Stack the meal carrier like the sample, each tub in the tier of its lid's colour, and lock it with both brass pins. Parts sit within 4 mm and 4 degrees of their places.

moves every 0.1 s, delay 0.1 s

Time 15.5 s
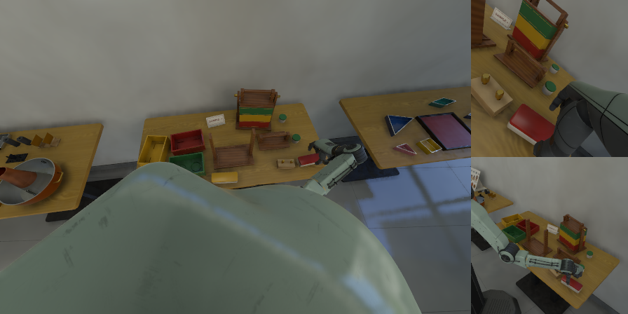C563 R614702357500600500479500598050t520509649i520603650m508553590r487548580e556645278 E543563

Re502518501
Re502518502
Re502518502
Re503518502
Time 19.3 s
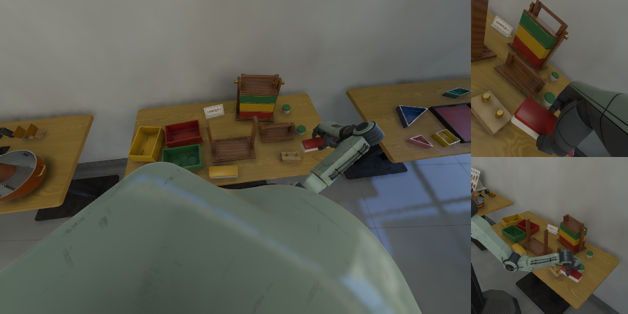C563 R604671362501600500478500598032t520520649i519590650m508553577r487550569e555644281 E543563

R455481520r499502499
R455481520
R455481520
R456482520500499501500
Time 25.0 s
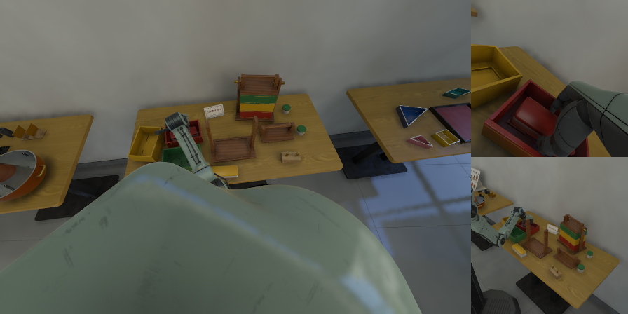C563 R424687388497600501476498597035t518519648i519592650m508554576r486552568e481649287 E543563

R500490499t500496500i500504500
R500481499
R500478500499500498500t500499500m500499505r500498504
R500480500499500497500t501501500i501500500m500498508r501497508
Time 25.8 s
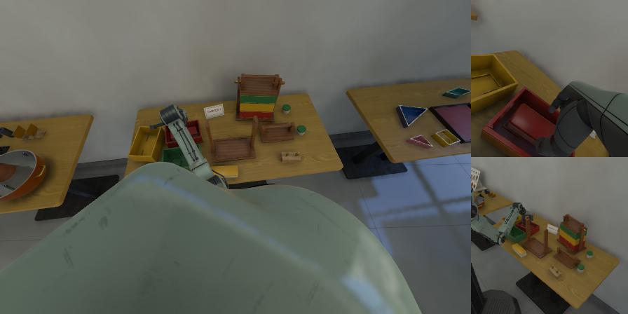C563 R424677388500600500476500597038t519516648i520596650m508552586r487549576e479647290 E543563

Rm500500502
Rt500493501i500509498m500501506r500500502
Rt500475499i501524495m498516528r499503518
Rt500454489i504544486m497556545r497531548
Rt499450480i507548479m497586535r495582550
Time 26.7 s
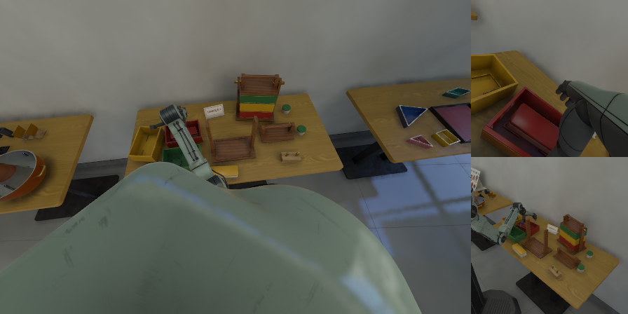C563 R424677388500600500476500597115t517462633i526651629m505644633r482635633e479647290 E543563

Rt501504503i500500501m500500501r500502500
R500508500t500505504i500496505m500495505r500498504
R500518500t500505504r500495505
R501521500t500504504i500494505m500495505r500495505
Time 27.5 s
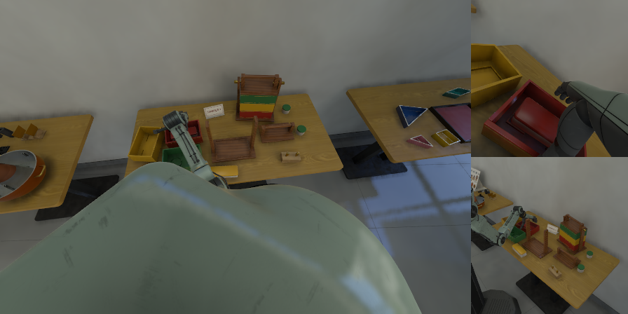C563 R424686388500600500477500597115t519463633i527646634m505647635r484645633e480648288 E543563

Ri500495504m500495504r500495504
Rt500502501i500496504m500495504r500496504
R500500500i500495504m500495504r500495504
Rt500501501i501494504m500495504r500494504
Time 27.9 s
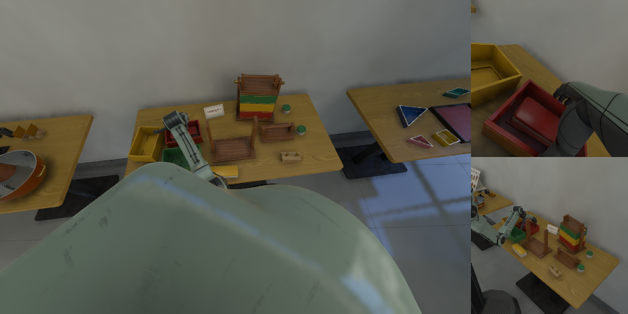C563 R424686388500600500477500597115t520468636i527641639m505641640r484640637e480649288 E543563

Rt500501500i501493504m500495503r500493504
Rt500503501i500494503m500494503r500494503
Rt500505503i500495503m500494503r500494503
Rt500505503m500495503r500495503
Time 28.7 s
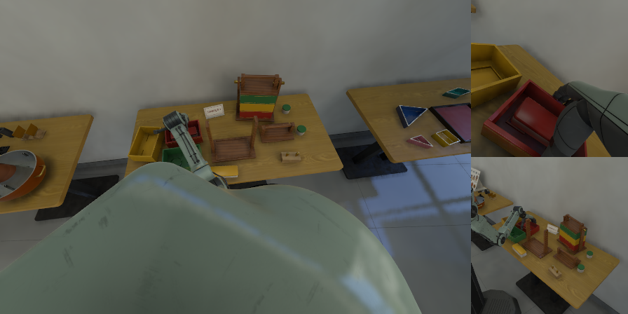C563 R424686388500600500477500597115t520476641i527633645m505630648r484629644e480649288 E543563

Rt500505503m500500499
Rt500505503
Rt500507502i500496502m500496501r500499500
Rt500518504i500490504m500491502r500497501
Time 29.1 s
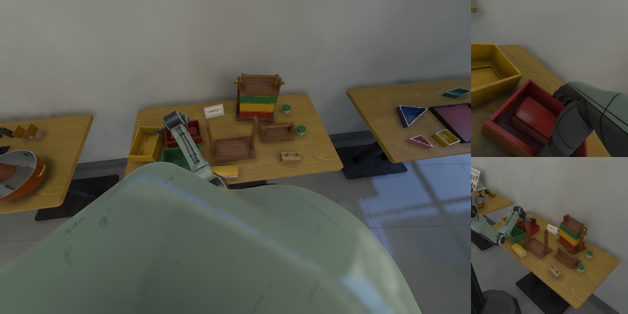C563 R424686388500600500477500597115t519481645i527634644m505630648r484630643e480649288 E543563

Rt501528504i499485504m500487502r500496501
R500499500t500527505i499486504m500487502r500495501
R500490500t500527505m500487502r500495501
R500478499
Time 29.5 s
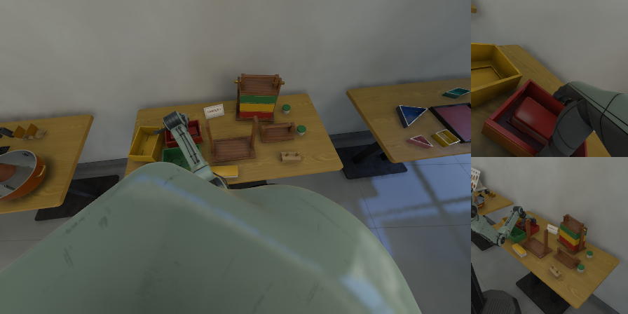C563 R424686388500600500477500597115t520485645i527630645m505629649r484629644e480649288 E543563

R499464494r501497501
R497454485t499527504
R495454474
R494461464499501499500t497526504i500487504m501486502r501495501
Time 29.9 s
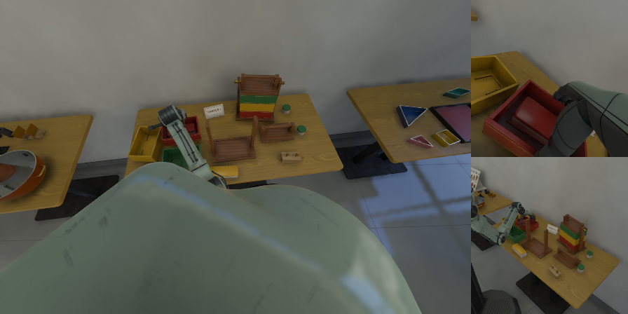C563 R424673384500600500477500597115t521485646i527630645m504629649r484629644e479648288 E543563

R494468458499501499500
R494470456500501500500
R497472454499501500500t496524503i500485504m501484502
R501474453499501500500
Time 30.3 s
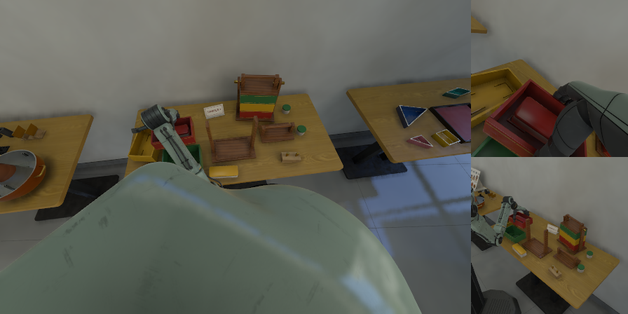C563 R421658367500600501478499598115t521486646i527632645m505630649r484630643e477650283 E543563

R510478454499501500500
R520484455499501499500
R530491459499502499500
R538499465t495523503r500493502
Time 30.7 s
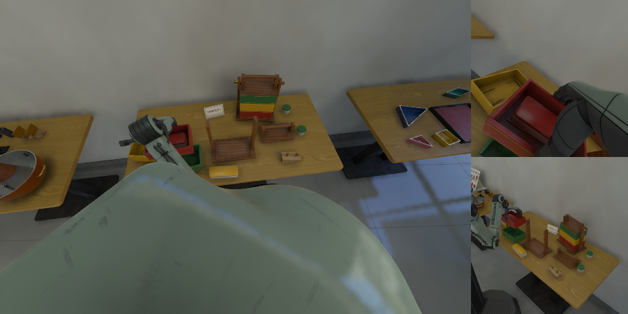C563 R425649347500600501480499598115t521487646i527631645m505630649r484630643e478654274 E543563

R544505472
R547509477499501499500
R549513481
R549514485499501500500
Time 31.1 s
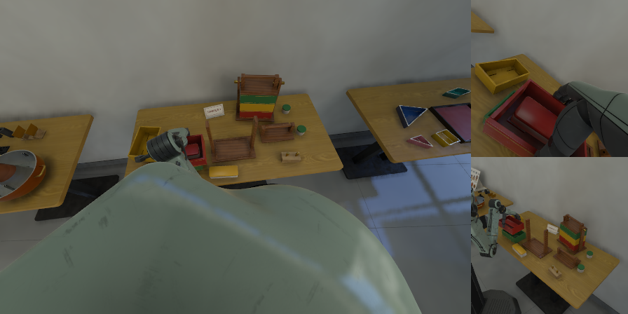C563 R443651334500600501482499598115t520486646i527631645m505630649r484630643e490660263 E543563

R549515490499502500500
R549517494
R549518500500501499500
R548519505500502499500t495522503i501486504
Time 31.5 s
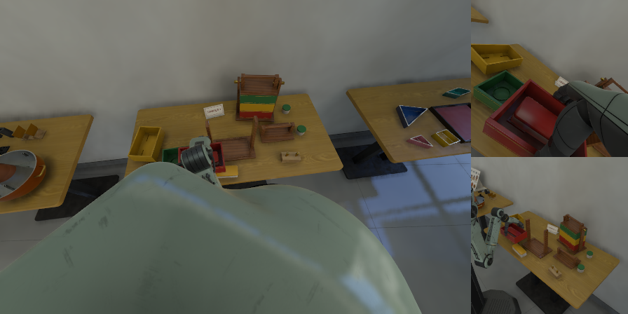C563 R465659330499600500483500599115t520486646i527631645m505630649r484630643e505663249 E543563

R546519510
R543520514500501499500
R540520518
R537519520501502499500
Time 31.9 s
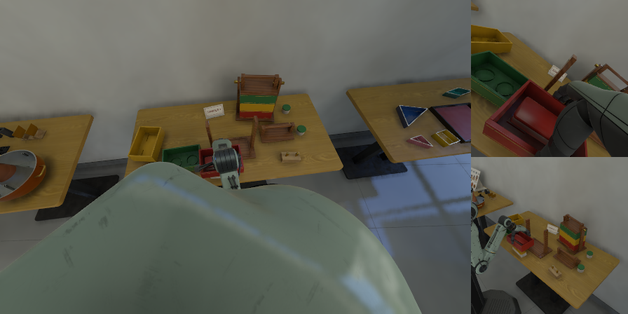C563 R485668334499600499485500599115t519486646i528631645m505630649r484630643e509664239 E543563

R530515518
R520510512
R511504507
Rt498522503i499486504r500492502
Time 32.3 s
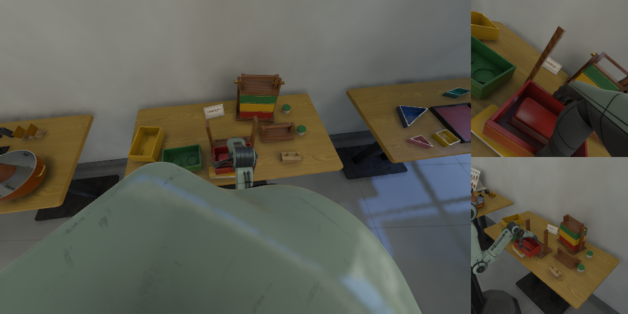C563 R498675341499600500487500599115t518486646i528631645m505630649r484630643e508664239 E543563

hold
hold
R498499508500501500500
R496500518
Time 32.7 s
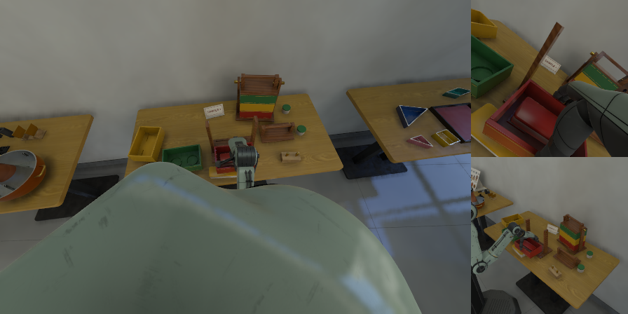C563 R499676342500600500487500599115t519486646i527631645m505630649r484630643e508664239 E543563

R495500528
R495501534
R495503537
R495503535
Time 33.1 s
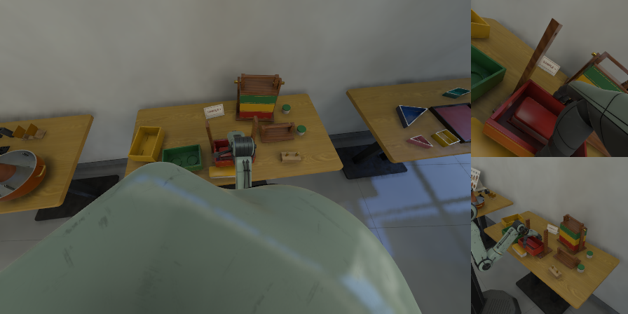C563 R497676353500600499488501599115t519486646i527631645m505630649r484630643e508663250 E543563

R497504526
R498508516
R499510507t498521503m501483502r500491502
R500507501
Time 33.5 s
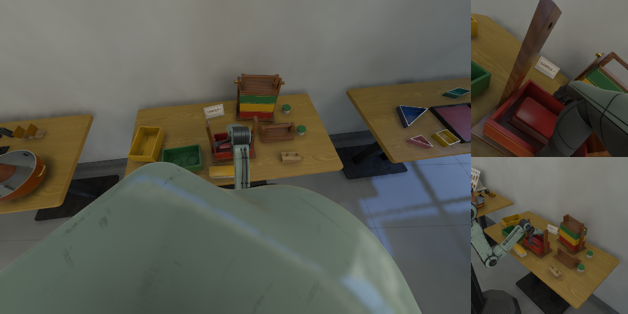C563 R496680365500600499487501599115t519486646i527631645m505630649r484630643e508662260 E543563

R500503499
hold
hold
R500500500t498510502i500493502m500492501r500496501
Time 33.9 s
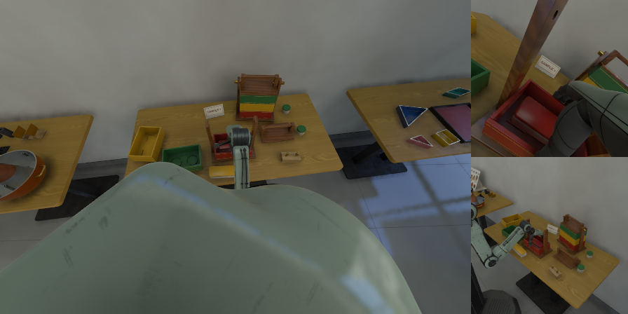C563 R496682365500600500487500599115t520486646i527631645m505630649r484630643e508662259 E543563

Rt499500500i500500501m500500501r500501500
Rt500499500i500501500m500501500
Rt500499499i500500499m500500499r500501499
Ri500499499m500500499
R500499499t500500499i500501499m500501499r500501499
R500491499t499495497i500506496m500505496r500505497
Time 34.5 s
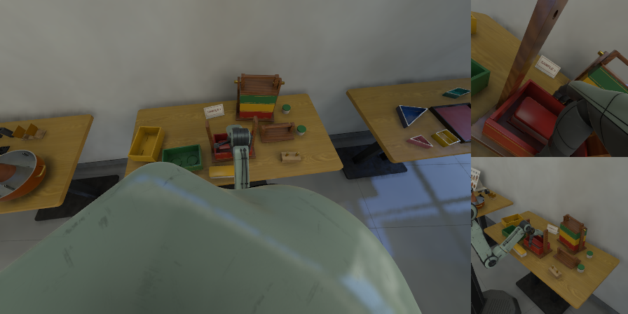C563 R496682365500600500488500599115t520483645i527632644m505631648r483631642e508662259 E543563

R501483498t499489494i500512492m500507494r500508494
R502478490t499489494m500511491r500508494
R503476479t500493496i500506496m500507495r500507496
R504483468i500501500
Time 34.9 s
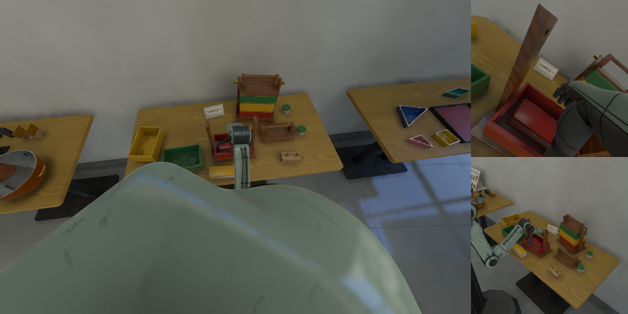C563 R496676363500600500488500599115t519474640i527643637m505639642r483638637e508662260 E543563

R505491463t501499499i500499501
R504496469i500498502m500499500
R502498479i500497502
R501500489
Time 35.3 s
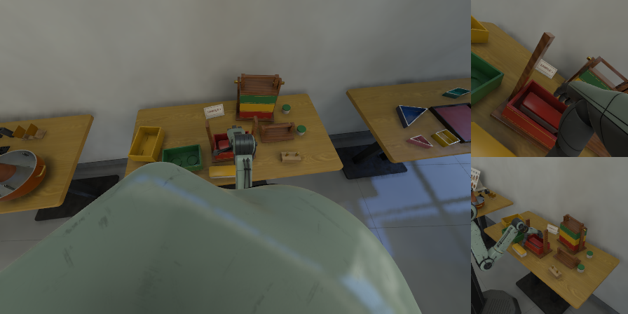C563 R498670351500600501488499599115t520471638i527644637m505642640r483642636e508663250 E543563

hold
hold
hold
Ri500499501m500499500
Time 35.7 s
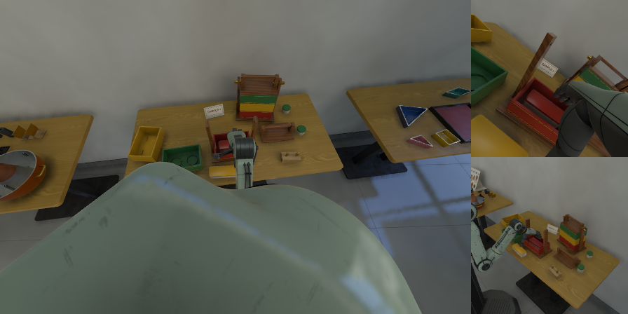C563 R498670347500600500488500599115t520471638i527641639m505642640r483642636e508664248 E543563

Rt500503503i498496504m500482504r500491503
Rt501508506i495489507m501439492r500452503
Rt500514509i493487508m502420466r502414474
Rt499515508i495486507m503435450r503421447
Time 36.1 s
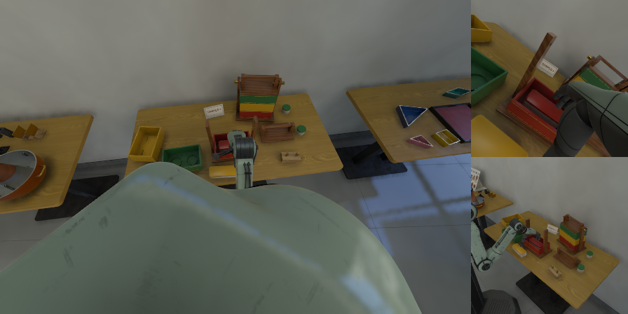C563 R498670347500600500488500599115t520473640i525637642m505618642r483627640e508664248 E543563

Rt501509504i497493503m502470458r504457448
Rt500504501i499496501r502489472
Rr500498492
Rr500499493
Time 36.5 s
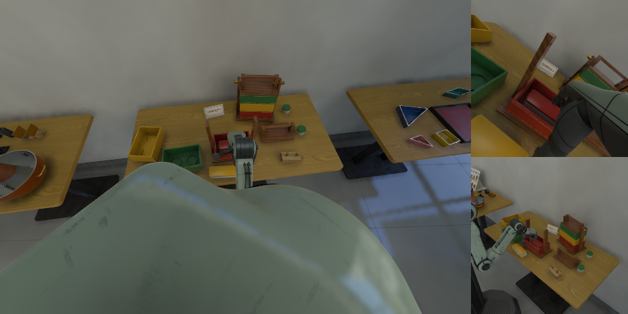C563 R498670347500600500488500599083t520487647i520625648m508553590r486549586e508664248 E543563

R498500498t499507502i500492502r500500494
R493499490500501501500t500511502i500489502
R487500481500502500500t500514501i500486501
R481504471500502499500t500512500i500488500
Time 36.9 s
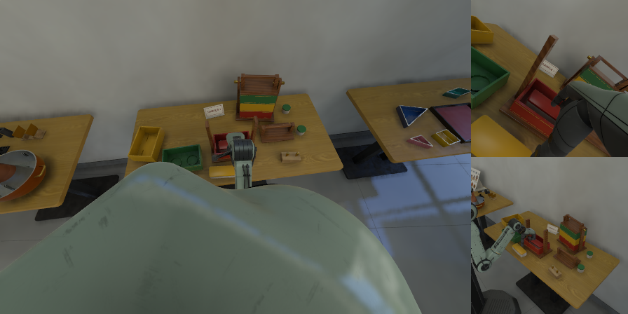C563 R496670344499600500489500599070t520495649i520616650m508553590r486548580e508664246 E543563

R477508466500503500500t500509500i500490500
R478515469500503500500t500504500i500496500
R482520477499503500500t500505500i500497500
R489519487499502500500t500505500i500496500m500500499r500500499
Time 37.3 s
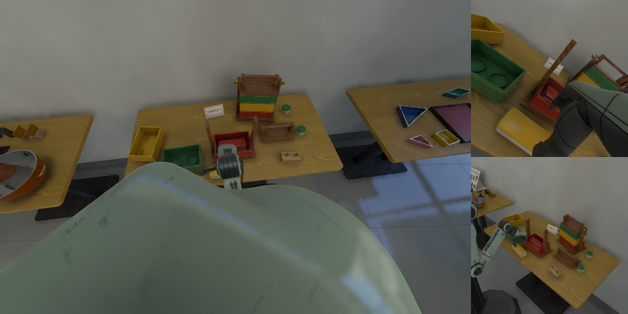C563 R488674332500600501493499600054t520505649i520605650m508553590r486548580e511663231 E543563

R494515495t500499500i500499500r500501500
R497508499t500501500r500501500
R499502500r500500501
Rm500500501
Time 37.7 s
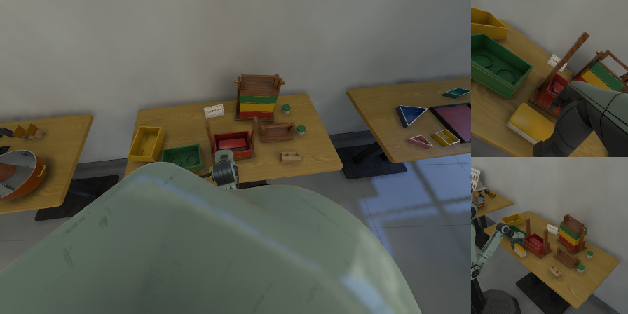C563 R484680328500600500494500600051t520508649i520603650m508553589r486549580e514662226 E543563

hold
R500503500t500502500i500497500
R500512500t500504500i500495500
R500520500t500504500i500495500
R500520500t500504500i500495500
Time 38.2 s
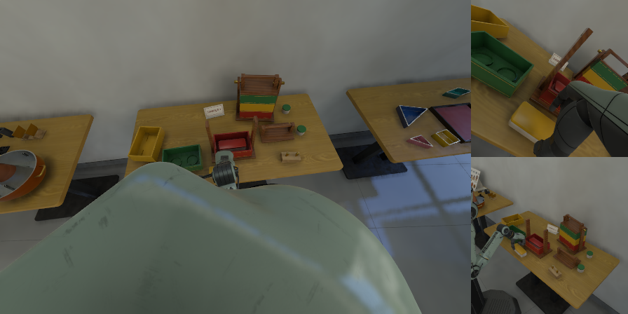C563 R484684328500600500494500600046t520511649i520600650m508553590r486548580e514662224 E543563

R501515500501501501500t500504500i500495500
R500508500t500504500i500495500
R500502500500500500500t500504500i500495500
Rt500504500i500495500
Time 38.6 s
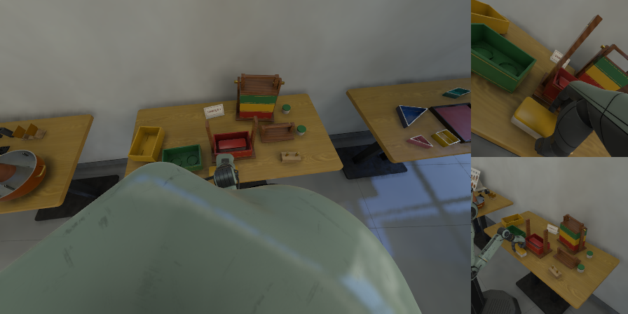C563 R484689328500600500495500600039t520515649i520594650m508553590r486548580e515661221 E543563

Rt500504500i500495500
Rt500504500i500501500
Rt500501500i500499500
Rt500507499i500492499m500500498r500500498
Rt500513498i501484498m500499496r500500496
Rt501517497i502481497
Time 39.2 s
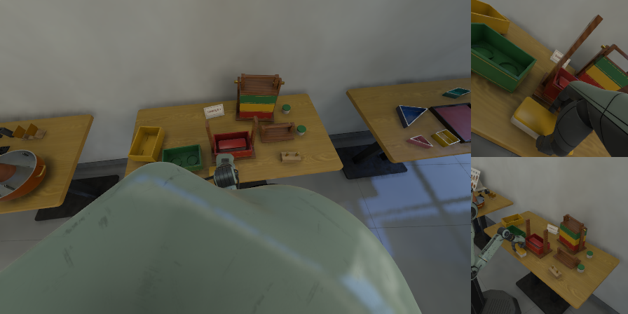C563 R484689328500600500495500600033t520520649i520591650m508553589r486548579e515661221 E543563

Rt501517497i502483497m500500496r500500496
Rt501520497i502482497m500500496r500500497
Rm500500496r500500497
R500496500m500500496r500500497
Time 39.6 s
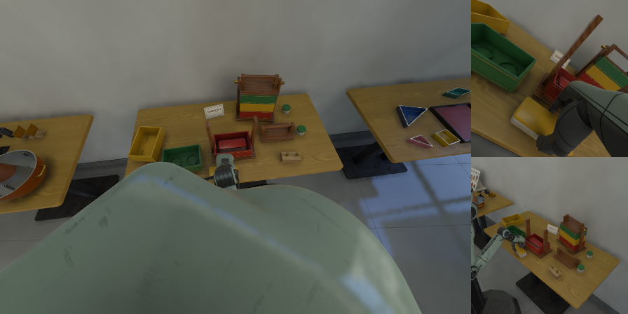C563 R484689328500600500495500600032t520520649i519589650m508552584r486549575e515661221 E543563

R500486500m500500496r500501497
R499473501
R495459502500498500500i503481496m500500497r500501497
R487453504500495500500
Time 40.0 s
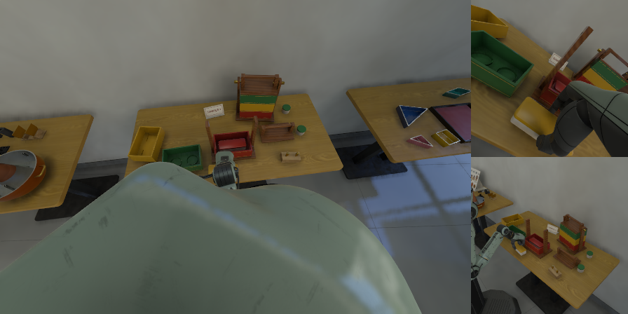C563 R484681328500600500495500600032t520521649i519590650m508552579r486549571e514662224 E543563

R473460508500491500500m500501497r500501497
R461470512499486500500
R453481514499483500500
R450490515500482500500t501518497m500501499r500501499
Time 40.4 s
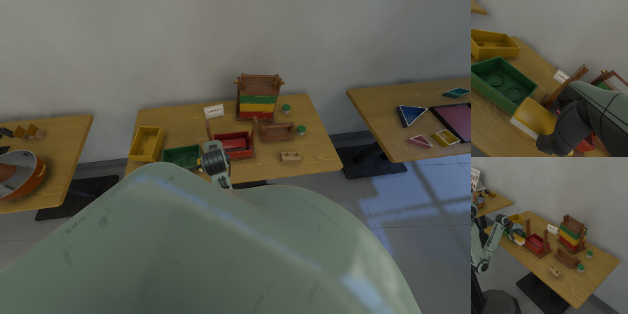C563 R471665332500600500478500598032t520520649i520589650m508553576r486551568e509664241 E543563

R449494514500481500500
R449493514500481501500
R450493515500481501500
R449494515500481501500
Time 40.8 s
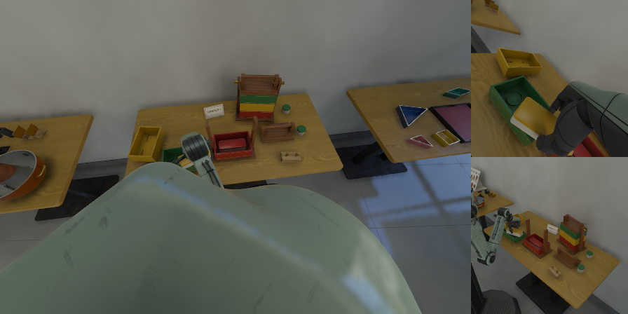C563 R449663339501600500452501588033t520520649i520589650m508554575r486551567e500662257 E543563

R449494515500481501500
R449494515500482501500
R450495516500482502500
R450497517500481502500
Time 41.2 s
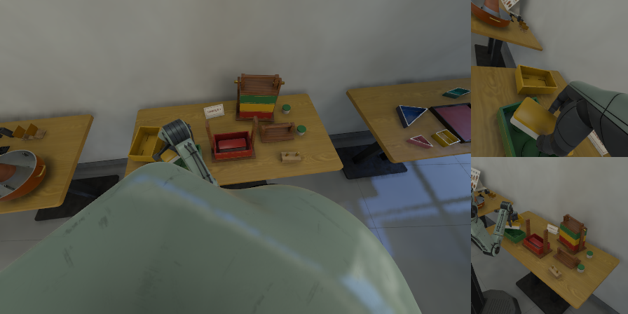C563 R426661345501600499429501571033t520520649i520589650m508554575r486551567e489658271 E543563

R450499519500481501500
R451502520500481501500
R452504521501481502500
R454506522501482502500
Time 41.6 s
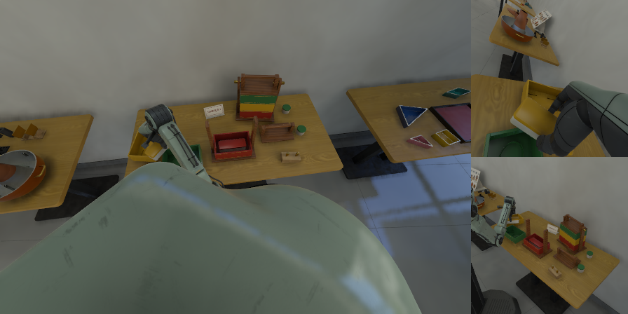C563 R405661354501600499412502547033t520520649i520589650m508554575r486551567e478650284 E543563

R459508522501484501500
R464509520500486501500
R469509518500487502500
R473508517501488502500
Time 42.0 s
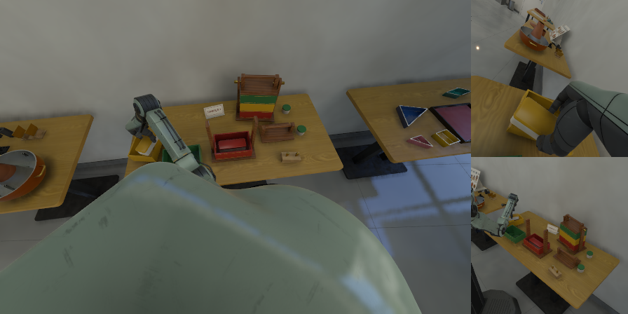C563 R387665363502600499403502524033t520520649i520589650m508554575r486551567e468639296 E543563

R475508516501489501500
R477507515501491501500
R481507513501492501500
R487505509500495501500
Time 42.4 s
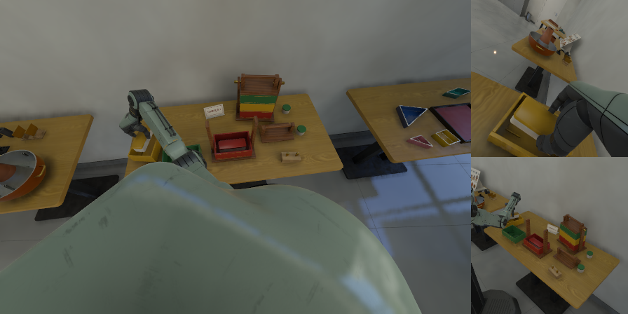C563 R376669369501600499400501509033t520520649i520589650m508554575r486551567e460627305 E543563

R495501504500498501500
hold
hold
hold
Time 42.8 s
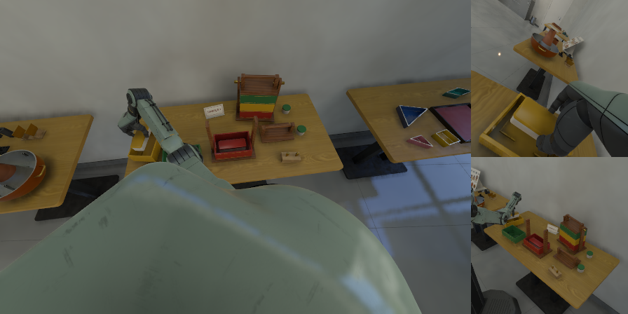C563 R374670371501600499400501505033t520520649i520589650m508554575r486551567e457621308 E543563

R501508500501500501500
R501517500
R501525500
R500526500
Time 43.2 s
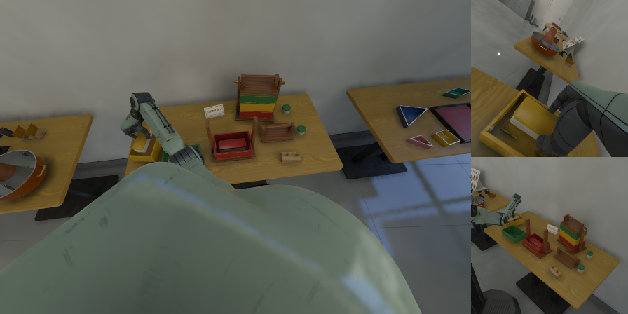C563 R374674371500600500400500505033t520520649i520589650m508554575r486551567e458623307 E543563

R501524500
R500518500
R500512500
R500507499
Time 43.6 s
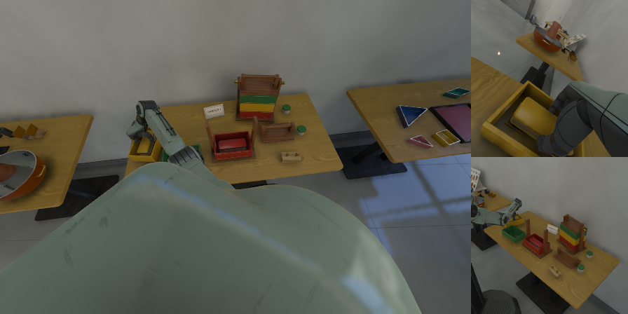C563 R374685371500600500400500505033t520520649i520589650m508554575r486551567e458623307 E543563

R501503499
hold
R500500500
hold
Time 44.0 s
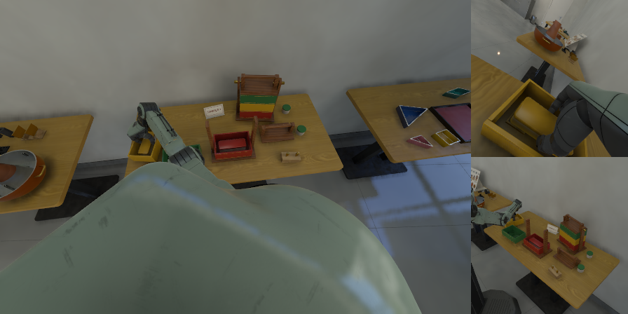C563 R374687371500600500400500505033t520520649i520589650m508554575r486551567e458623307 E543563

hold
Rt501514498i502486498
R501499500t500505500i500495500
Rt500499500i500501500
hold
Rt500499500
R500498500t500499500i500501500
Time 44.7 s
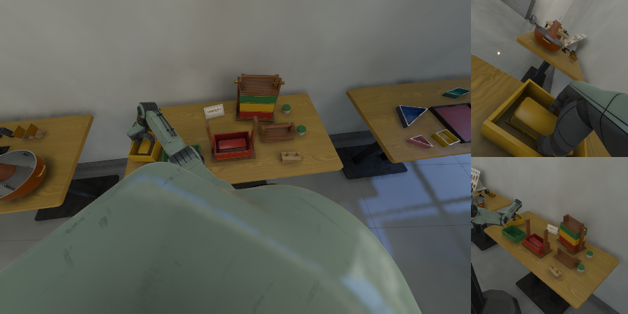C563 R374687371500600500400500505035t519519649i519591650m508554575r486551567e458623307 E543563

R500491500t500497500i500502500
R500482500t500496500i500504500
R501479499t500498500m500499502r500499502
R501481499t500501500i500502500m500499507r500498506
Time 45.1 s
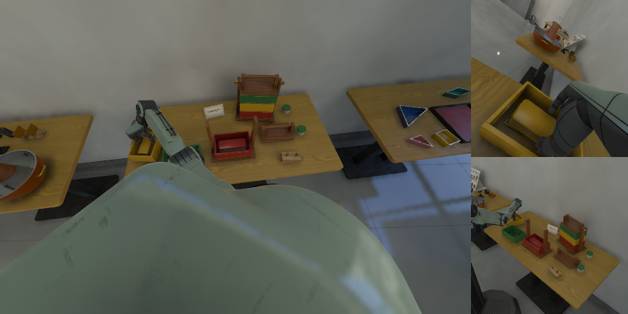C563 R374683371500600500400500505039t519516649i520594650m508554575r486551567e458623307 E543563

R501489500r500497508
R500496500m500500507r500498508
Rm500500507r500499506
Rm500500506r500500504
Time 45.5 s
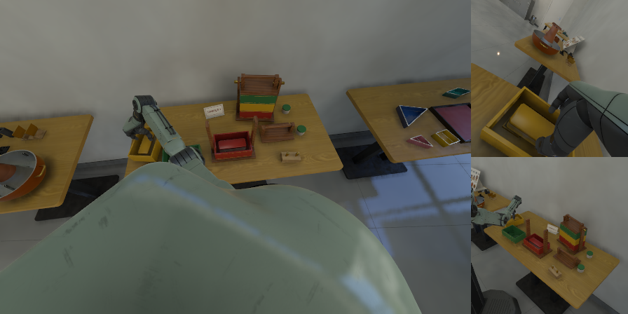C563 R375677371500600500400500505038t519517649i520595650m508553583r486548575e458624307 E543563

hold
Rt500493501i500510499m500501508r500500502
Rt499475499i502524495m498515528r499503518
Rt498455490i505544486m497555546r497531548
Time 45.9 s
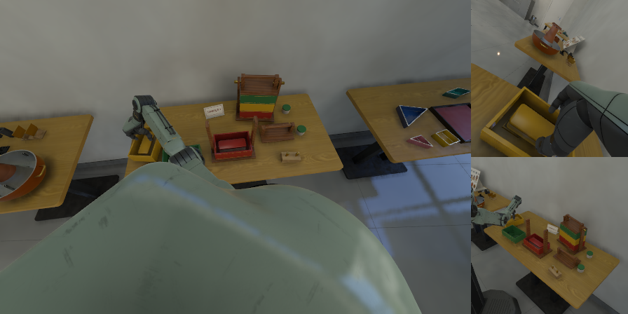C563 R375677371500600500400500505038t519517649i520596650m508553588r486548579e458623307 E543563

Rt500450479i507548478m497586534r496582550
Rt501464479i506534482m499585510r497601524
Rt500481485i503517489r501570500
Rt500491491i501506495m501522492r501535488
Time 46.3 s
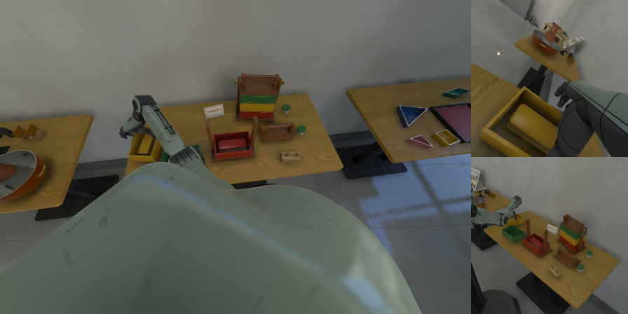C563 R375677371500600500400500505115t519469638i525645634m504619637r483599635e458623307 E543563

Rm501508496r501513493
Rt501500499i500499501m500502500r500505499
R501507500t500505503i500496505m500496505r500497504
R500517500t500506504m500495505
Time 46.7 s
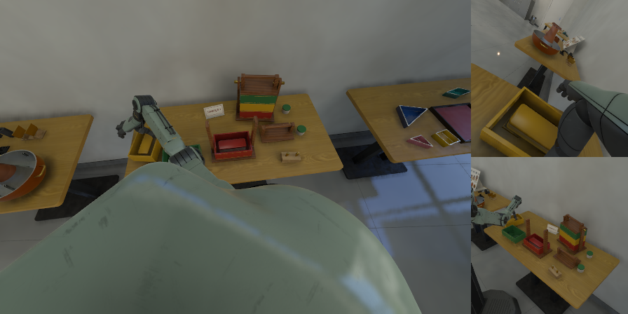C563 R375677371500600500400500505115t519456626i527655626m505655627r484655624e458623307 E543563

R500521500i500495505m500495505r500494505
R500518500t500504505i500494505m500495505r500494505
R500511499t500503505i500494505m500495504r500495505
Rt500503505i500494505m500494505r500495504
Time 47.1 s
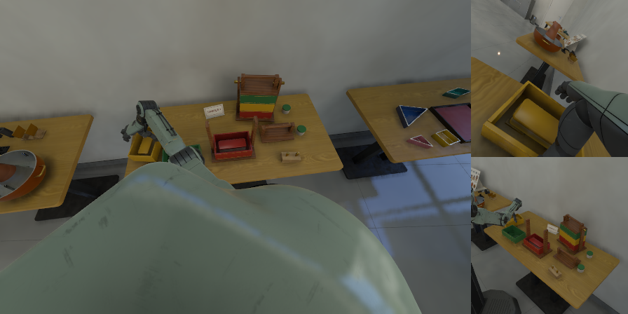C563 R375684371500600500400500505115t519462630i527650632m505650633r484649630e458623307 E543563

R500500500t500504503i500495504m500494504r500495504
Rt500504502i500494504m500495504r500494504
Rt500504502i500494504m500495504r500495504
Ri501495504m500495504r500495504
